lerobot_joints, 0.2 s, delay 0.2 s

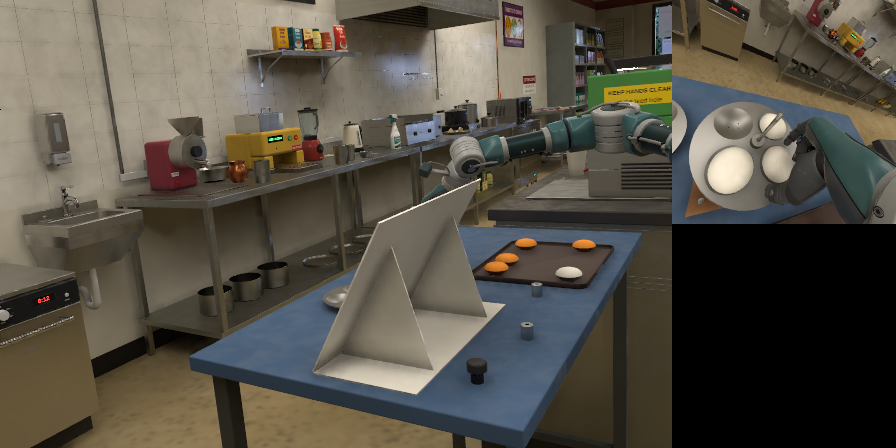R joints 104 48 -110 80 -112 62 -108, 692 -298 102, 5 7 -100, 86 -51 0, 44, tips 15 6 124, 14 86 125, 6 43 74, -10 41 65, -22 39 59. Torso joints 632. Base. Camera 63 1018 440, 56 -80 -20, -83 -55 -9
{"j1.pos": 104.4, "j2.pos": 48.2, "j3.pos": -110.4, "j4.pos": 79.8, "j5.pos": -112.3, "j6.pos": 62.2, "j7.pos": -108.1, "grip.pos": 45, "thumb_x.pos": 15.0, "thumb_y.pos": 6.2, "thumb_z.pos": 124.3, "index_x.pos": 14.4, "index_y.pos": 86.5, "index_z.pos": 125.0, "middle_x.pos": 6.4, "middle_y.pos": 43.1, "middle_z.pos": 73.8, "ring_x.pos": -9.9, "ring_y.pos": 40.7, "ring_z.pos": 64.5, "little_x.pos": -21.9, "little_y.pos": 39.4, "little_z.pos": 58.6, "t1.pos": 631.8, "forward.pos": 0.0, "left.pos": 0.0, "turn_left.pos": 0.0}

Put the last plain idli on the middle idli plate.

{"j1.pos": 106.9, "j2.pos": 49.4, "j3.pos": -109.7, "j4.pos": 81.8, "j5.pos": -111.4, "j6.pos": 65.2, "j7.pos": -109.1, "grip.pos": 46, "thumb_x.pos": 15.0, "thumb_y.pos": 6.3, "thumb_z.pos": 124.4, "index_x.pos": 15.4, "index_y.pos": 87.4, "index_z.pos": 125.0, "middle_x.pos": 6.4, "middle_y.pos": 43.1, "middle_z.pos": 74.1, "ring_x.pos": -10.0, "ring_y.pos": 40.8, "ring_z.pos": 65.2, "little_x.pos": -20.8, "little_y.pos": 39.4, "little_z.pos": 59.0, "t1.pos": 631.8, "forward.pos": 0.0, "left.pos": 0.0, "turn_left.pos": 0.0}
